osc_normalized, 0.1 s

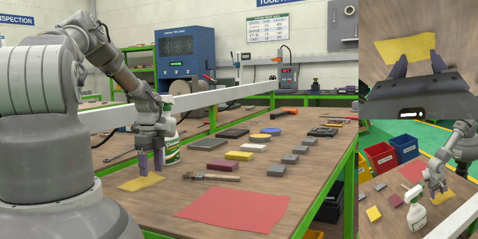R 580 224 887, -3 0 -100, 99 -12 -3, 60. Camera -303 -473 1213, 83 54 -14, 54 -84 -5

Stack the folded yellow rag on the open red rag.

[0.017, -0.004, -0.006, 0.000, 0.000, 0.000, -0.27]
